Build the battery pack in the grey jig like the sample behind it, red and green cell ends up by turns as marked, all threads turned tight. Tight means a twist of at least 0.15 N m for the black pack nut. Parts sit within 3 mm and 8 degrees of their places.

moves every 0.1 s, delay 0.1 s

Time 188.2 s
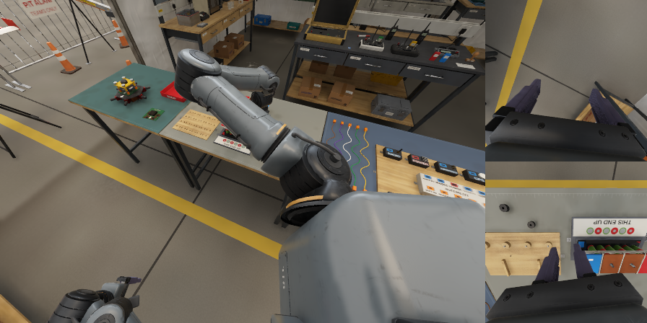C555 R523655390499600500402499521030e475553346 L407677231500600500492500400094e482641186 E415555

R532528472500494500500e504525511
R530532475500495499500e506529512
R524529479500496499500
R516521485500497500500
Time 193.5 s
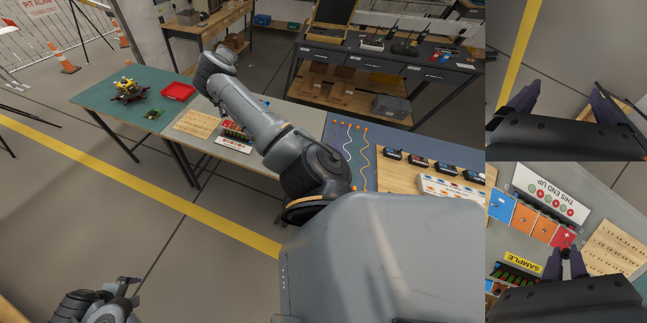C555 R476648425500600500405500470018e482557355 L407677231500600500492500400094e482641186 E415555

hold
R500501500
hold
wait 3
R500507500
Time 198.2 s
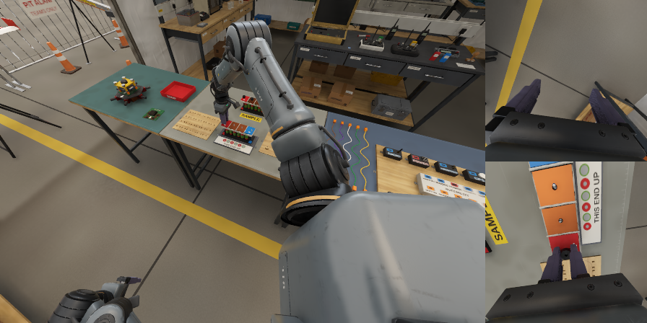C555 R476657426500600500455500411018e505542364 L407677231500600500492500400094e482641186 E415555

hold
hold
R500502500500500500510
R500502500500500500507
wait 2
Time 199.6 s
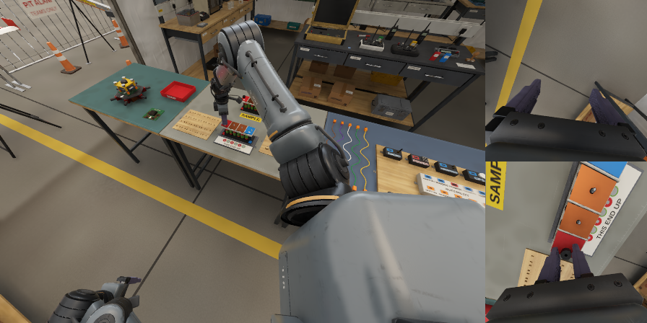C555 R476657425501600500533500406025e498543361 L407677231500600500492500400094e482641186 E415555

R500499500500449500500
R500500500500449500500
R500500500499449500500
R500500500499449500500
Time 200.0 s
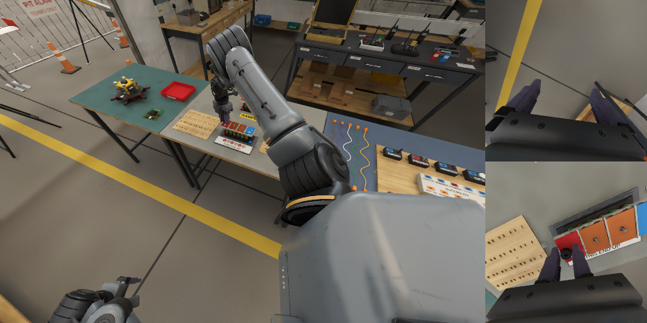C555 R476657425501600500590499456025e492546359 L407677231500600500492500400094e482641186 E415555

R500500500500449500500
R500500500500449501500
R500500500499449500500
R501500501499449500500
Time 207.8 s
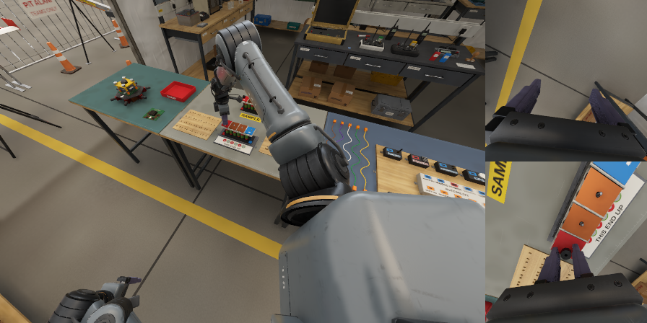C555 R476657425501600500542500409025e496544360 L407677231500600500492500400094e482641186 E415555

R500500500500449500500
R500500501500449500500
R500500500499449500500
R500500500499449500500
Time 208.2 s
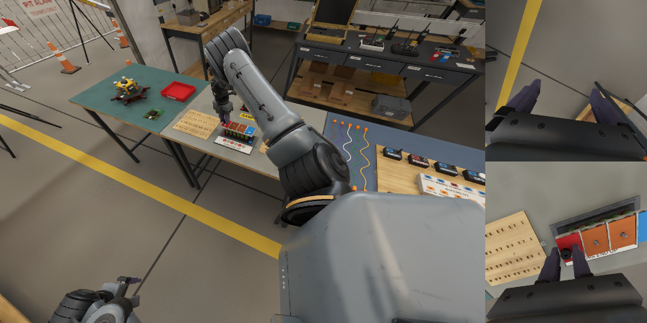C555 R476657426501600500594499466025e490548358 L407677231500600500492500400094e482641186 E415555

R500500500500449500500
R500500500500449500500
R500500500500449500500
R500500500499449500500
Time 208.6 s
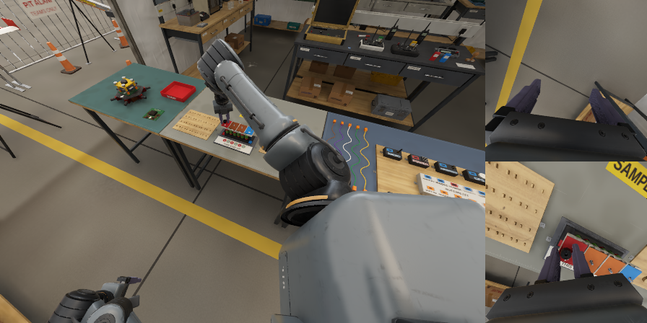C555 R476657425501600500591499542025e485554356 L407677231500600500492500400094e482641186 E415555

R500500500499449500500
R500501500500449501500
R500501500500449501500
R500500500499449500500
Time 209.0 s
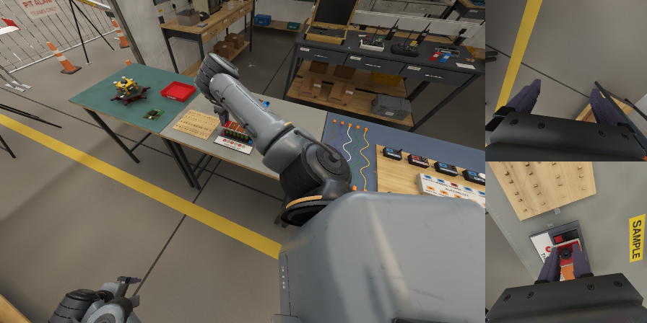C555 R476657425500600500534500594025e482561355 L407677231500600500492500400094e482641186 E415555

R500500500499449500500
R500500500500449500500e498508499
R500500500500449500500e498503499
R500500500500449500500e499502499
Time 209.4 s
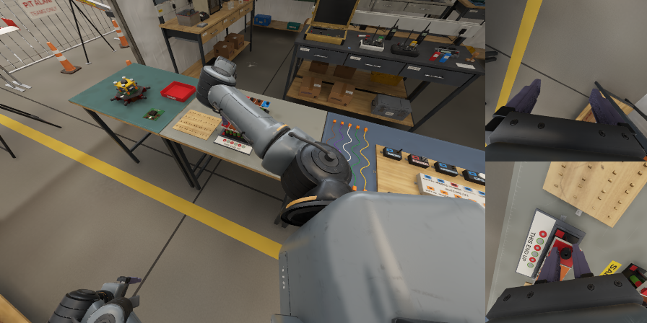C555 R476657425500600500458500591025e482565355 L407677231500600500492500400094e482641186 E415555

R500500501500449500500e500501500
R500499500500448500500e501499500
R500500500499448500500e502499502
R500500500499449500500e502499502
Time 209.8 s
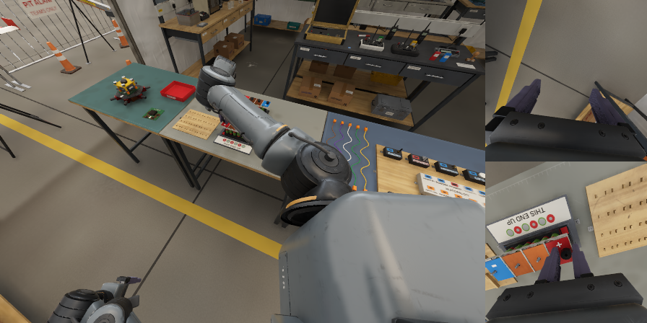C555 R475655429500600500410500544025e480563359 L405676235500600500492500400094e481640190 E415555

R501500500500449500500e499500499
R500500500500460500500
R499500500500481500500e500500500
hold
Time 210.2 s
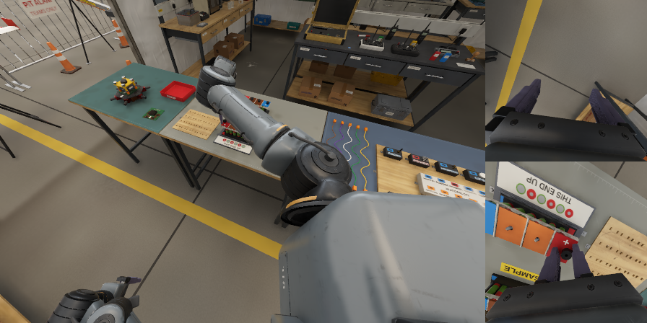C555 R475655429501600500404501471025e480563359 L405676234500600500492500400094e481640190 E415555

hold
R501500500500500500474
hold
hold
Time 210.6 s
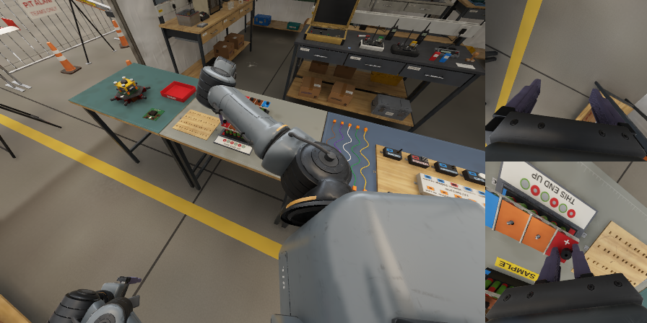C555 R476657425500600500405500470025e482565355 L407678231500600500492500400094e482641186 E415555

hold
hold
hold
hold
hold
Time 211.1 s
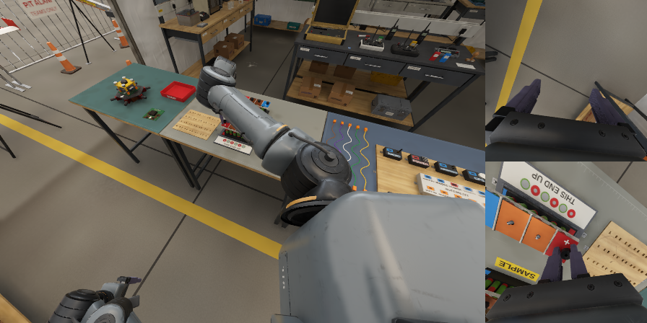C555 R476657425500600500405500470018e482565355 L407677231500600500492500400094e482641186 E415555

R500500500500512500500
R500500500500533500500
R500500500500547500500
R500500500500551500500
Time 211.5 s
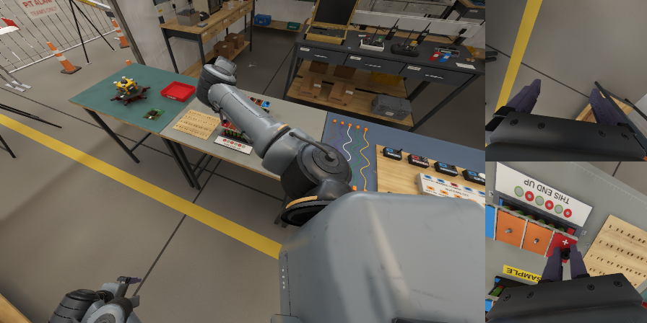C555 R476657425500600500400500502018e483562356 L407677231500600500492500400094e482641186 E415555

R500500500500551500500e506483502
R500500500500551500500
R500500500500552500500
R500500500500552500500
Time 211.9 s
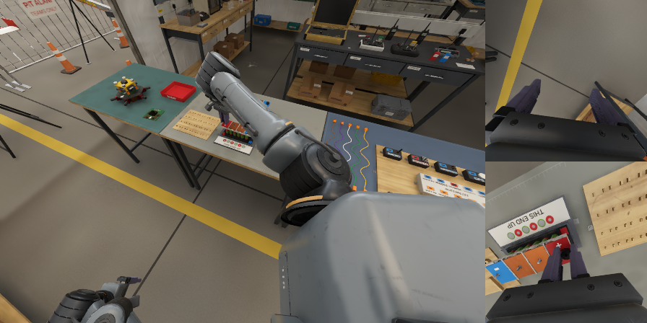C555 R476657425500600500431500572018e485555357 L407678231500600500492500400094e482641186 E415555

R500500500500551500500
R500500500500551500500e510486503
R501500500500551500500
R501500500500551500500
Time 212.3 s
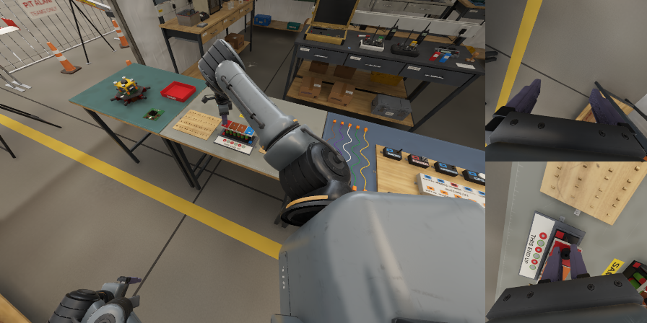C555 R476657425500600500492500600018e488551358 L407678231500600500492500400094e482641186 E415555

R500500500500551499500
R500500500500551499500e513489504
R500500500501551500500
R500500500501551500500
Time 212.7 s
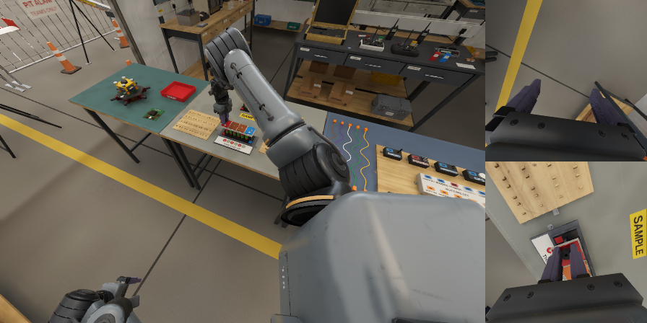C555 R476657426500600500572500569018e495545360 L407677231500600500492500400094e482641186 E415555

R500500500500551500500
R500500500500551500500
R500500499500551500500
R500500499500551500500e507498503
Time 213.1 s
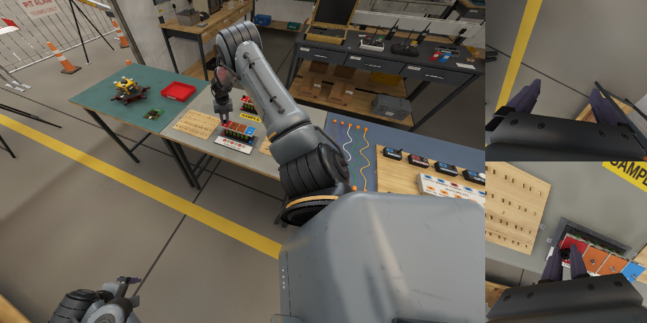C555 R476657426500600500600500498018e501543362 L407677231500600500492500400094e482641186 E415555

R500500499500551499500e501499500
R500500500500551499500e501500500
R500500500500551500500e499501500
R500500500500551499500e498500498
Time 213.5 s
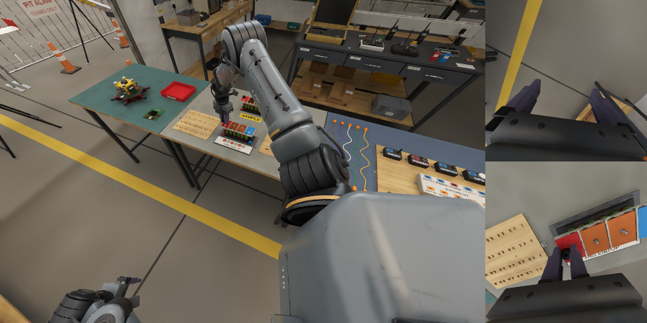C555 R476657426500600500569500428018e501543362 L407678231500600500492500400094e482641186 E415555

R500500500500552499500e500500500
R500500500500552500500e500500500
R500500500500551500500e500500500
R500500500500551500500
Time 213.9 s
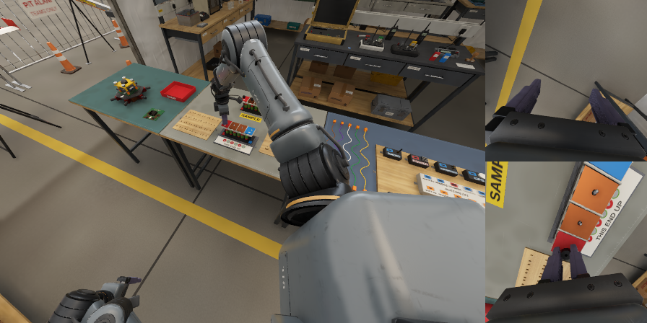C555 R476657425500600500508500400018e501543363 L407678231500600500492500400094e482641186 E415555

R499500500500540499500
R500500500500519500500
hold
hold
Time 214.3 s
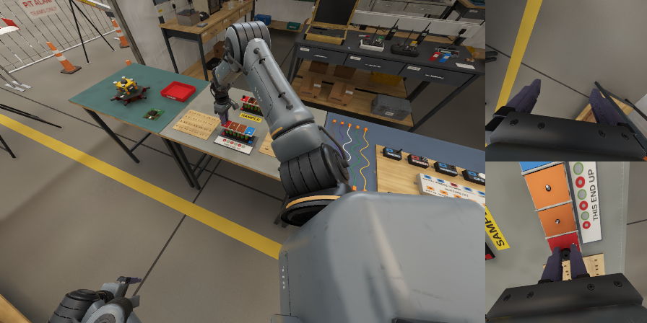C555 R476657425500600500454500411018e504543364 L407678231500600500492500400094e482641186 E415555

R500500500500500500500
R500500500500500500510
R500500500500500500508
hold
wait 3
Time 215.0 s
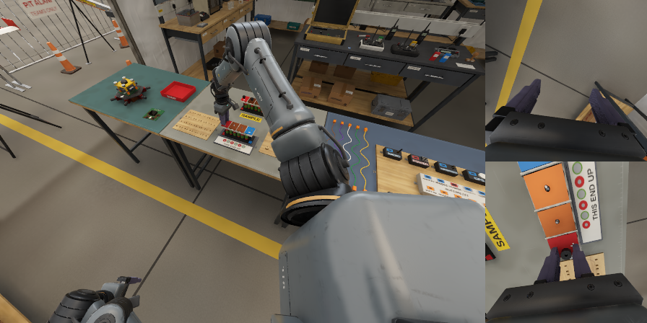C555 R476657425500600500454500411026e504543364 L407678231500600500492500400094e482641186 E415555

R500500500500488500500
R500500500500467500500
R499500500500453500500e484502493
R500500500500449500500
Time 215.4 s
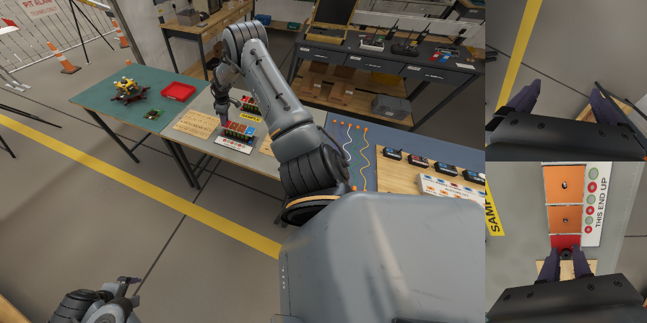C555 R476657425501600500494500400026e500543362 L407678231500600500492500400094e482641186 E415555

R500500500500449500500
R500500500500449500500
R500500500500449500500
R500500500500449500500
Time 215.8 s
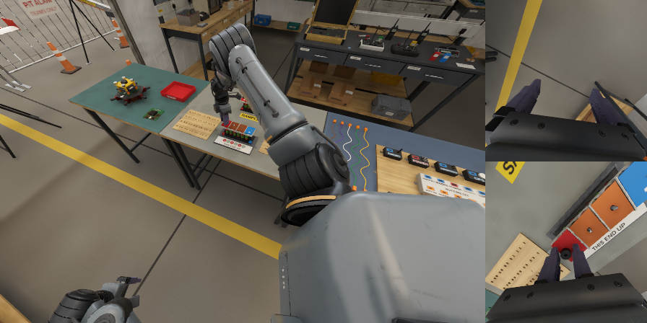C555 R476657425501600500567500426026e493545359 L407677231500600500492500400094e482641186 E415555

R500500500499449500500
R500500500499449500500
R500500501500449500500
R500500500500449500500
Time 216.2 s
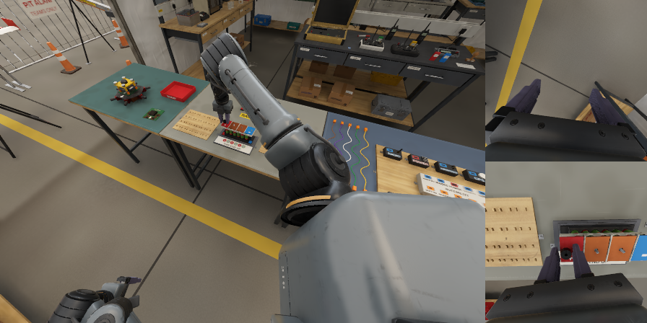C555 R476657425501600500600499495026e488550357 L407677231500600500492500400094e482641186 E415555

R500500500499449500500
R500501500499449500500
R500500500500449501500
R500500500500449501500
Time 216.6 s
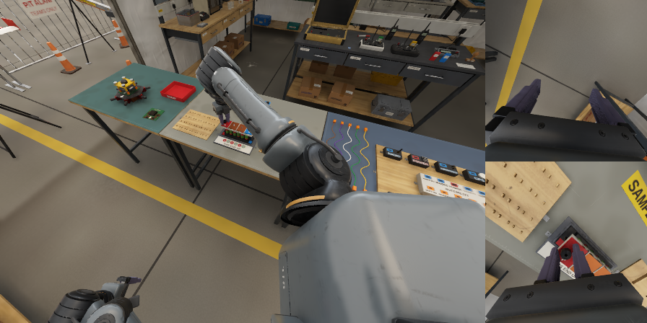C555 R476657425500600500574500567026e484556356 L407677231500600500492500400094e482641186 E415555

R500500500500449500500
R501500500500449500500
R500500500499449500500
R500500500499449500500
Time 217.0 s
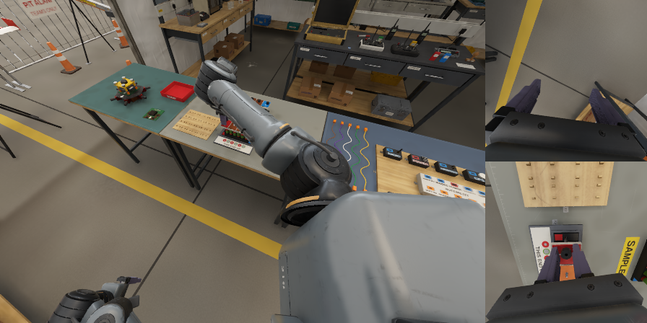C555 R476657425500600500505500600026e482563355 L407677231500600500492500400094e482641186 E415555

R501500501500449500500e500508500
R500500500500449500500e501499500
R500500500500449500500e501500500
R500500500500449500500e501498500
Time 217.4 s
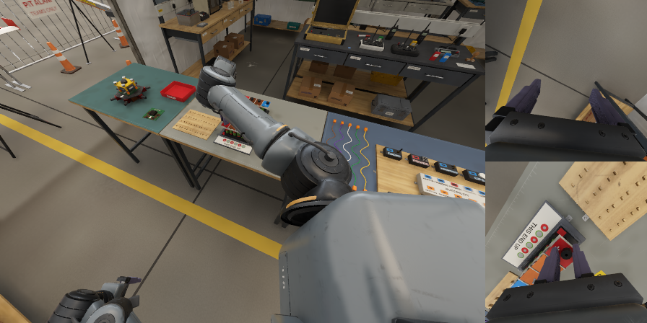C555 R475656429500600500434500575026e480564359 L405676235500600500492500400094e481640190 E415555

R500500500500449500500e501500500
R500500500500449500500e501500500
R500500500500448500500e501500501 Le500501500
R500501500499448500500e501499501
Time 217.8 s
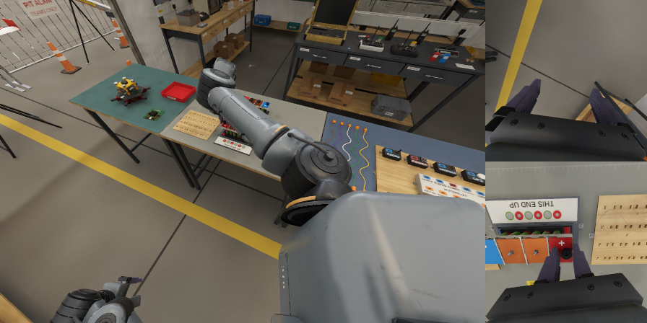C555 R475658425500600500400500506026e482566355 L407679231500600500492500400094e483641187 E415555

R501501500500461500500
R500498500500481500500
Re502496501
hold
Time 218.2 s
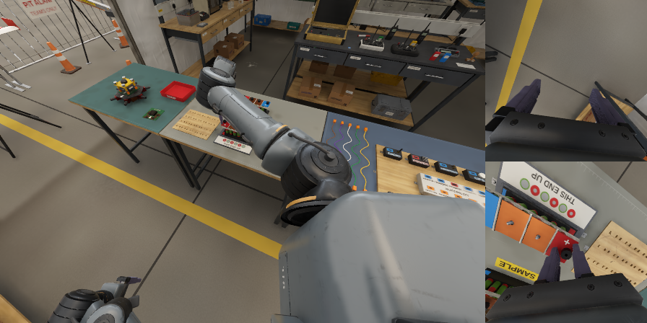C555 R475656429501600500405500470026e480564359 L405676235500600500492500400094e481640190 E415555

R500500500500501500473
hold
hold
hold
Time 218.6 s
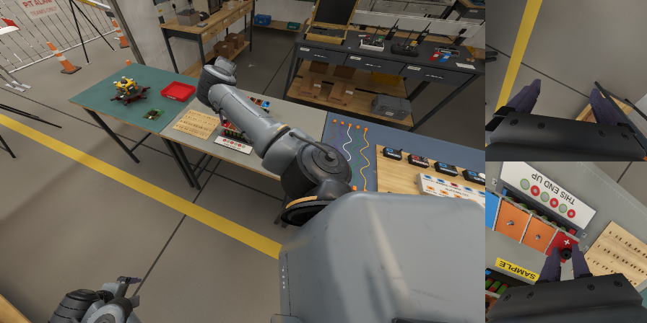C555 R476657425501600500405500470019e482564356 L407677231500600500492500400094e482641186 E415555

hold
hold
R500500500500511500500
R500500500500532500500
R500500500500547500500
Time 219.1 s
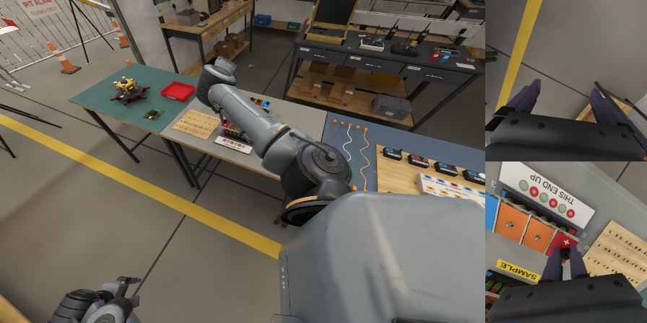C555 R476657425500600500403500477018e482564356 L407677231500600500492500400094e482641186 E415555

R500500500501551500500
R500500500501551500500
R500500500500551500500
R500500500500552500500e508485503
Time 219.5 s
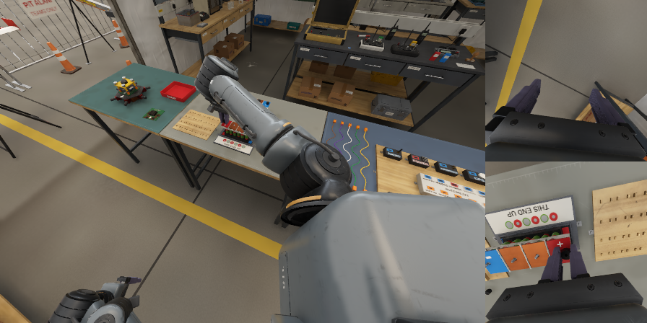C555 R476657425500600500418500557018e484557356 L407677231500600500492500400094e482641186 E415555

R501500500500552500500
R501500500500551500500
R500500500500551500500e510486503
R500500500500551500500
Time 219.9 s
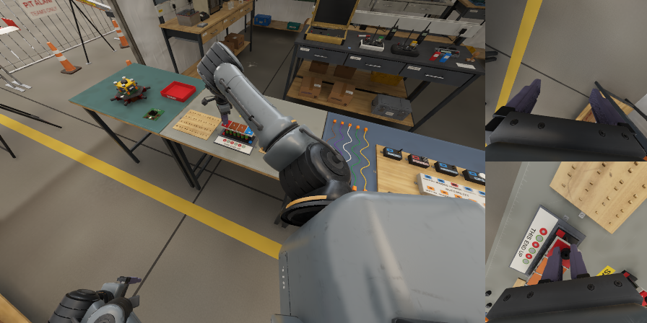C555 R476657425500600500482500598018e488551358 L407677231500600500492500400094e482641186 E415555

R500500500500551500500
R501500500501551500500
R501500500501551500500e514488505
R500500500500551500500
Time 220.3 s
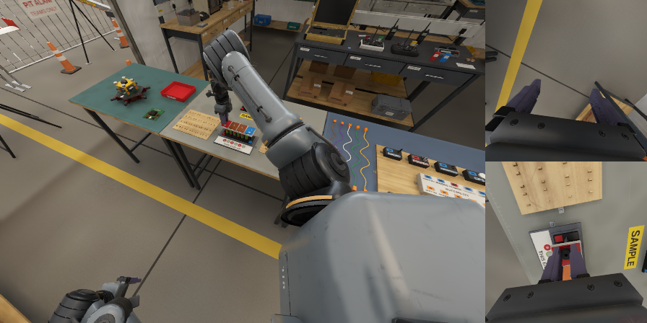C555 R476657425500600500557500582018e494545359 L407677231500600500492500400094e482641186 E415555

R500500500500551500500
R500500500500551500500
R500500500500551500500
R500500500500551500500
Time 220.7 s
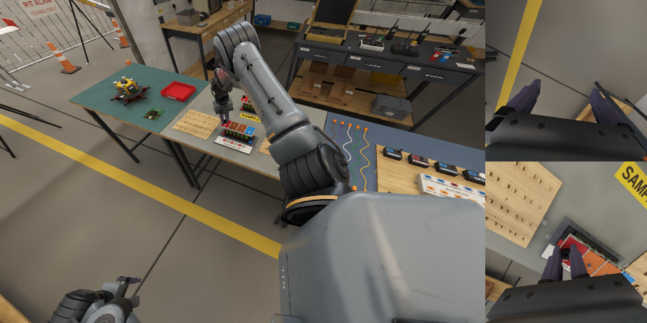C555 R476657426500600500598500517018e500543362 L407677231500600500492500400094e482641186 E415555

R500500500500551500500e505499502
R500500500500551499500e499500499
R500500500500551499500e499500499
R500500500500552499500e499500499
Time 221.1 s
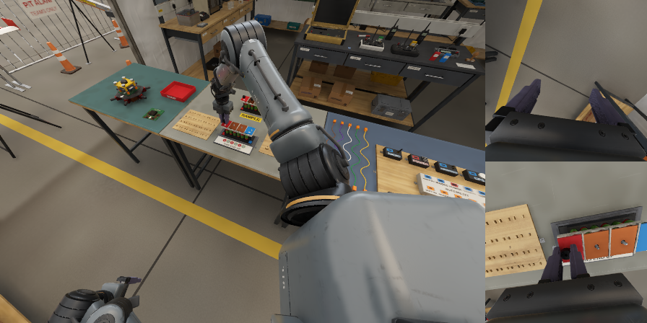C555 R476657426500600500582500443018e501543362 L407677231500600500492500400094e482641186 E415555

R500500500500552499500e499500499
R500500500500551499500e499501500
R500500500500551500500e500500500
R500500500500551500500e500500500
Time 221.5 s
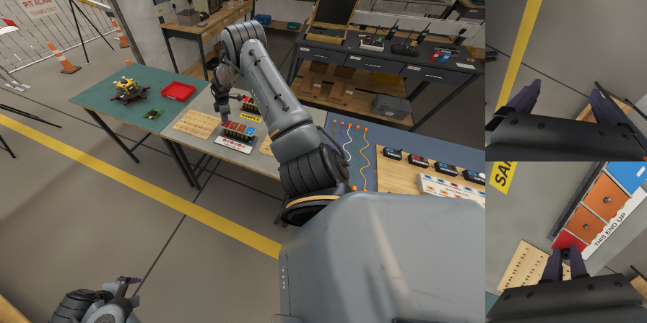C555 R476657425500600500518500402018e501543362 L407677231500600500492500400094e482641186 E415555

R500500500500551500500
R500500500500540500500
R500500500500519500500
hold
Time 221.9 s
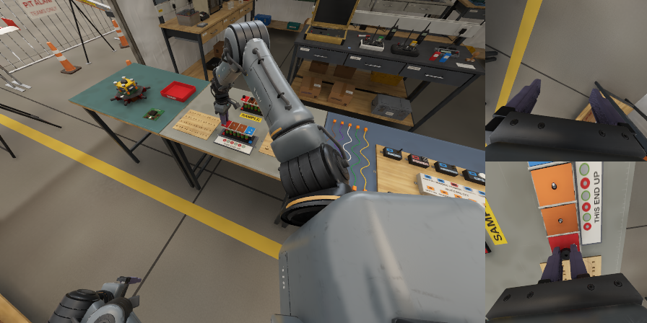C555 R476657425500600500455500411018e504543364 L407677231500600500492500400094e482641186 E415555

hold
R500500500500500500510
R500500500500500500508
hold
hold
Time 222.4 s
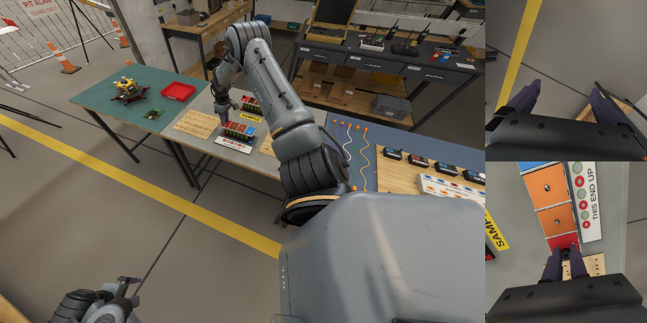C555 R476657425500600500454500411028e504543364 L407677231500600500492500400094e482641186 E415555

R500500500500496500500
R500500500500478500500
R500500500500459500500
R500500500500451500500
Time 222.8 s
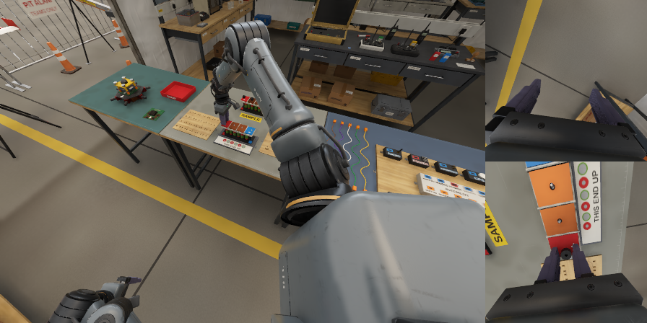C555 R476657425500600500475500403026e501543362 L407677231500600500492500400094e482641186 E415555

R500500500500449500500
R500500500500449500500
R500500500500449500500
R500500500500449500500
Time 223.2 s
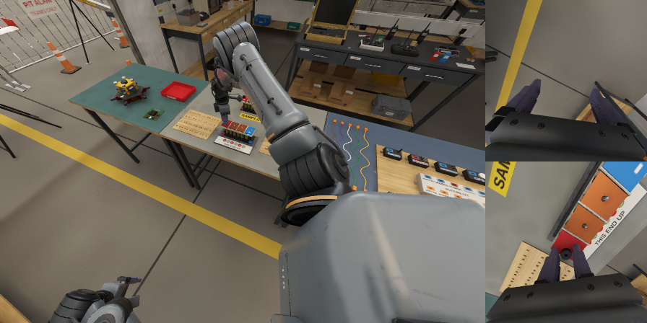C555 R476657425501600500551500414026e495545360 L407677231500600500492500400094e482641186 E415555

R500500500500449500500
R500500500500449500500
R500500500500449500500
R500500500499449500500
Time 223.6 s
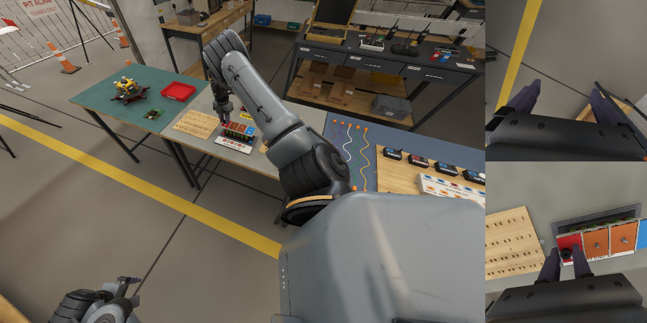C555 R476657425501600500597500475026e489549358 L407677231500600500492500400094e482641186 E415555

R500500500499449500500
R500500501500449500500
R500500500500449500500
R500500500500449500500
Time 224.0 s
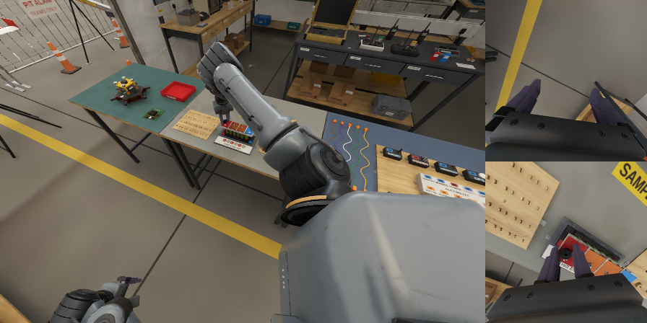C555 R476657426501600500586499551026e485555356 L407677231500600500492500400094e482641186 E415555

R500501500499449500500
R500501500499449500500
R500500501500449501500
R500500500500449501500
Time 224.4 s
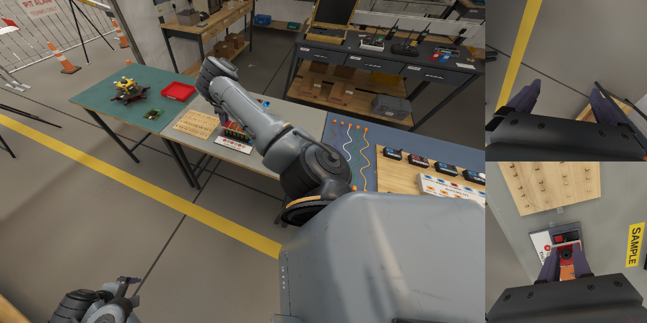C555 R476657425501600500525500597026e482562356 L407677231500600500492500400094e482641186 E415555

R500500500500452500500
R500500500500470500500e500503500
hold
hold
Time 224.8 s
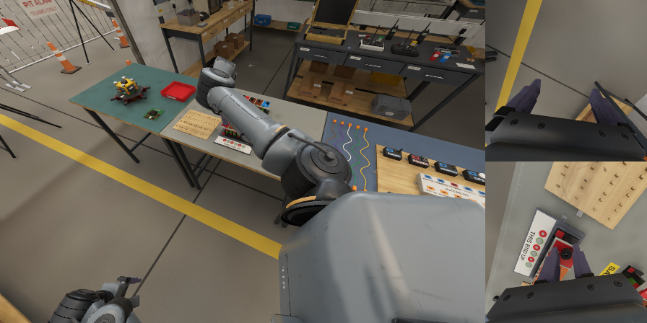C555 R476658425500600500470500595026e482565355 L407677231500600500492500400094e482641186 E415555

R500500500500500500473
hold
hold
hold
hold
